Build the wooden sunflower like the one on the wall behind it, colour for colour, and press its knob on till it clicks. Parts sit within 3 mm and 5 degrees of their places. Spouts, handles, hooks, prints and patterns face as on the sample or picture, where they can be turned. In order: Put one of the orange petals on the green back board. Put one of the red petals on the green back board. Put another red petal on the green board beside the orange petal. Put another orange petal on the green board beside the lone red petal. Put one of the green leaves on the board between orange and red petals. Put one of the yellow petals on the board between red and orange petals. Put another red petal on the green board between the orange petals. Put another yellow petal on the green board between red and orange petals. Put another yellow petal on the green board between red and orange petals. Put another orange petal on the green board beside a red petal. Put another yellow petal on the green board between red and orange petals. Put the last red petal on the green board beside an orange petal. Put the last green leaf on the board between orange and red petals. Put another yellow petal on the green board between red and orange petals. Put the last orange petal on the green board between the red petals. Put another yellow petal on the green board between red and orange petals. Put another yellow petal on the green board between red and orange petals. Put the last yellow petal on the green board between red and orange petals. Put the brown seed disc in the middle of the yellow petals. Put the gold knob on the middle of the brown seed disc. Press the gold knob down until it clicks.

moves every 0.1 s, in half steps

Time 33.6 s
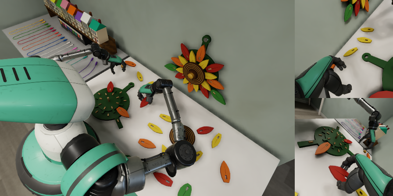C552 R491693398501600501416500554038t515518624i524570626m506571625r490542556l478541551e529656306 L448694464500600500412500452053t515487625i524420625m506420625r490459566l478460559e349648417

R397498456498466501500r499502499l500501499 L530500570502474499500
R397500456498466501500 L530500570502474499500
R398500458500466500500 L529498569503474501500
R397500456500466500500 L529500569503474501500e562516519
R397502456500466500500 L530500570502474499500e566510517
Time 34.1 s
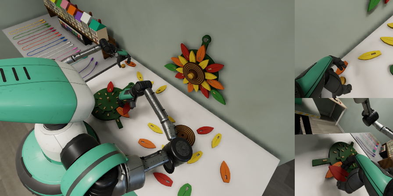C552 R465693387501600501404501526038t515518624i524570626m506571625r489543556l478542550e526658310 L455694482501600500426500433053t515487625i524420625m506420625r490459566l478460559e365656422

R400504457498466501500 L529500569502474499500
R407512460498466501500 L527506565503474501500
R416522464501466502500e474512534 L525514557503476501500
R437524472501470502500 L519516544503478501500
R458520481500476500500 L511514531503480501500
